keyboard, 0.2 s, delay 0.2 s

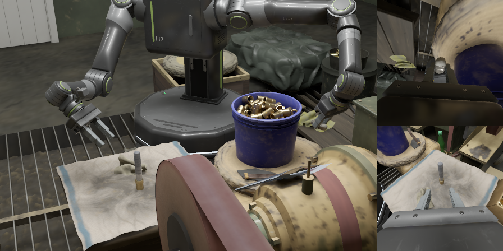R -292 767 1450, 69 64 -33, -43 0 -90, 46. L 416 787 1560, -28 86 43, -84 0 -54, 25. Camera 1175, -2 45 89, 100 3 0

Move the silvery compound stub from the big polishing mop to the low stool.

R> r17 L> r17 x25
